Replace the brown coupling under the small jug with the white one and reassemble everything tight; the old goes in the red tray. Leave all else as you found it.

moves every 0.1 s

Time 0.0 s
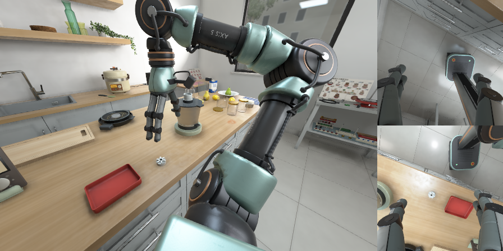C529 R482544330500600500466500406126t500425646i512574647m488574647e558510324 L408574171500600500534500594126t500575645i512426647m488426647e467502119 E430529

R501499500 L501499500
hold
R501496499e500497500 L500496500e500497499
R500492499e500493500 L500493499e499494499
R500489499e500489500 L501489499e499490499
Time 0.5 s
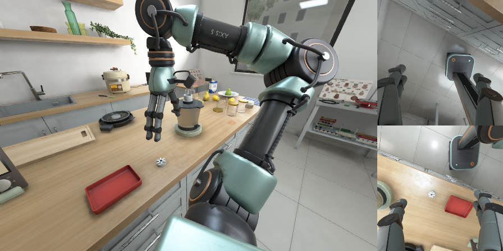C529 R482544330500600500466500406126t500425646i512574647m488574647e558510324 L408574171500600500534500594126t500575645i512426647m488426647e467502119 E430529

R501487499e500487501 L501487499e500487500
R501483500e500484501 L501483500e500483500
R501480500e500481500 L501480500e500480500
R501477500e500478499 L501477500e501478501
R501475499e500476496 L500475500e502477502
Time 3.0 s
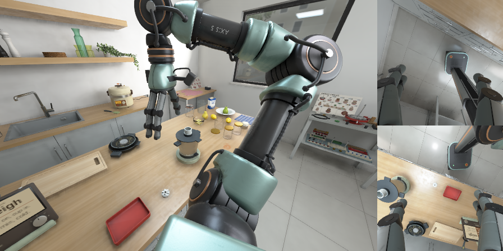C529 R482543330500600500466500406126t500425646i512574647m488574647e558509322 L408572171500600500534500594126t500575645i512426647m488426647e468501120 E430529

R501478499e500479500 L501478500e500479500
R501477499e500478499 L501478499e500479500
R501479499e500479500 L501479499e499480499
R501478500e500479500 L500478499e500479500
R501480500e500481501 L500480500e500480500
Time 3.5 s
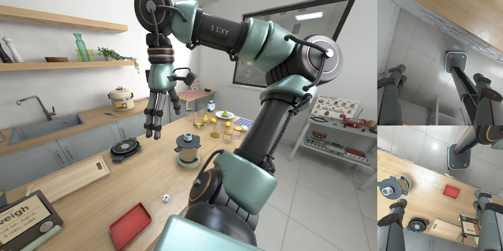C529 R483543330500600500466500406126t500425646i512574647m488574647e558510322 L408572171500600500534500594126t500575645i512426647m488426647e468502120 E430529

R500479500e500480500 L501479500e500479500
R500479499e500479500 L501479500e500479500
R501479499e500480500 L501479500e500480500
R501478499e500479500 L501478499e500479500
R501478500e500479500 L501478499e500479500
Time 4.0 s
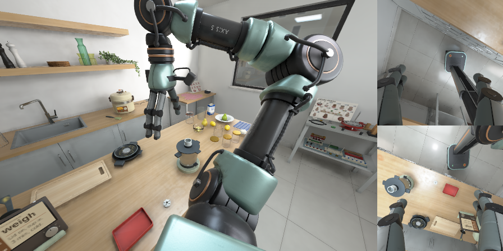C529 R482543330500600500466500406126t500425646i512574647m488574647e558510322 L408572171500600500534500594126t500575645i512426647m488426647e468502120 E430529

R501479500e500480500 L501479500e500480500
R501479500e500480500 L501479500e500480500
R501480499e500480500 L501479500e500480500
R501479499e500480500 L501479499e500480499
R501480499e500480501 L501480499e499480499
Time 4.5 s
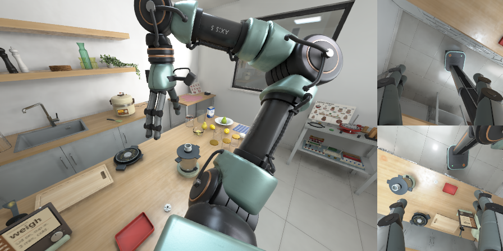C529 R482543330500600500466500406126t500425646i512574647m488574647e558510322 L408572171500600500534500594126t500575645i512426647m488426647e468502120 E430529

R501481500e501481503 L501482499e498480498
R501484500e501484506 L501485500e496482497
R501487500e501487504 L500487500e497485497
R501491499e500491502 L500490500e499491499
R501494499e500494499 L501493500e501495500
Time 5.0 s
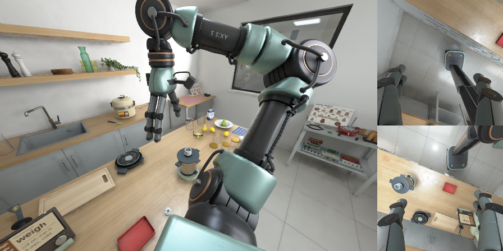C529 R482545330500600500466500406126t500425646i512574647m488574647e558510324 L408574171500600500534500594126t500575645i512426647m488426647e467502119 E430529

hold
R501498499
L501499499
hold
hold
hold
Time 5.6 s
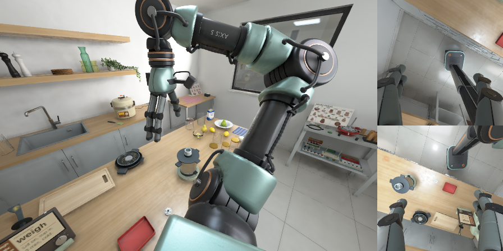C529 R482544330500600500466500406126t500425646i512574647m488574647e558510324 L408574171500600500534500594126t500575645i512426647m488426647e467502119 E430529

R501499500 B498496499
B494490498
B490482496
B486475495
B483468493
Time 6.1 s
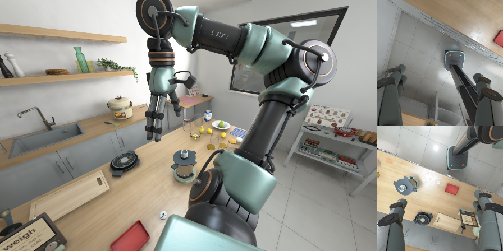C529 R483544330501600501466501406126t500425646i512574647m488574647e558510324 L409574171501600500534499594126t500575645i512426647m488426647e467502119 E430529

B479462492
B476457491
B474453490
B471447489
B470445488
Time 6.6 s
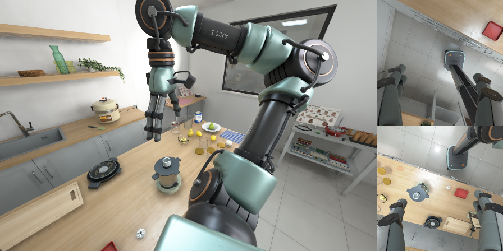C529 R483544330500600500466500406126t500425646i512574647m488574647e555510322 L408574171500600500534500594126t500575645i512426647m488426647e465502117 E430529

B467442488
B465438487
B465437487
B466437486
B465438486
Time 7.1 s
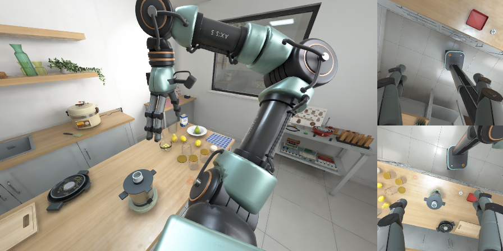C529 R482544330500600500466500406126t500425646i512574647m488574647e554510321 L408574171500600500534500594126t500575645i512426647m488426647e464502115 E430529

B465437487
B466439487
B468442488
B470446488
B472450489
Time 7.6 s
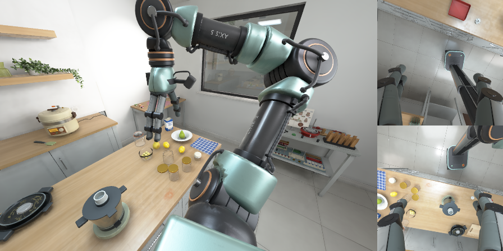C529 R482545330500600500466500406126t500425646i512574647m488574647e554510321 L408574171500600500534500594126t500575645i512426647m488426647e464502116 E430529

B475455490
B478459492
B481465493
B484471494
B488478495
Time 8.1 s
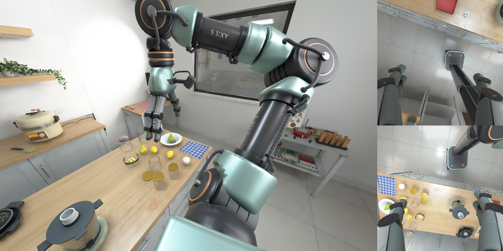C529 R482545330500600500466500406126t500425646i512574647m488574647e556510322 L408573170500600500534500594126t500575645i512426647m488426647e465502117 E430529

B491485496
B495492498
hold
hold
hold
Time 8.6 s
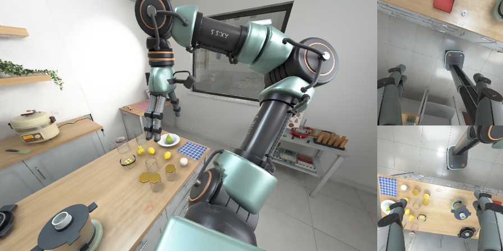C529 R482544330500600500466500406126t500425646i512574647m488574647e558510324 L408574171500600500534500594126t500575645i512426647m488426647e467502119 E430529

hold
hold
hold
hold
hold
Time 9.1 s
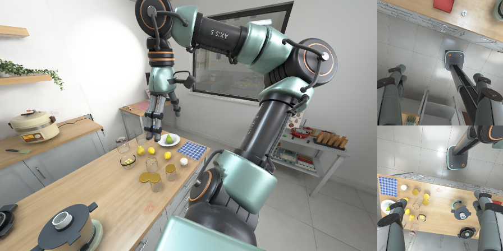C529 R482544330500600500466500406126t500425646i512574647m488574647e557510323 L408574171500600500534500594126t500575645i512426647m488426647e466502119 E430529

hold
hold
E507502
E526508
E555517
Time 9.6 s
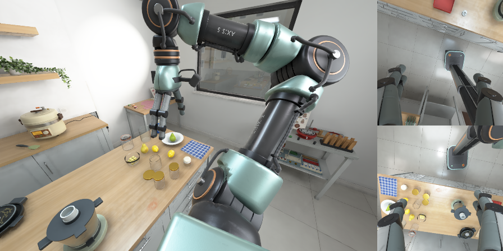C530 R488544331500600500461500408126t500425646i512574647m488574647e563510320 L405573176500600500539500592126t500575645i512426647m488426647e461501121 E433530

E588526
E617535
E640542
E652546
E656547
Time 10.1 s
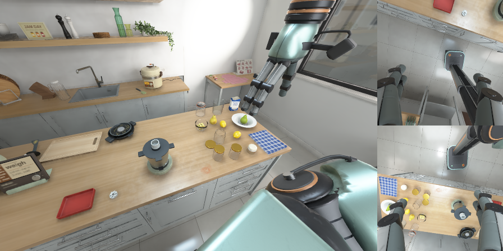C542 R556539315500600500412500452126t500425646i512574647m488574647e608505260 L395568245500600500588500548126t500575645i512426647m488426647e404496167 E471541

E648544
E630539
E605531
E572521
hold
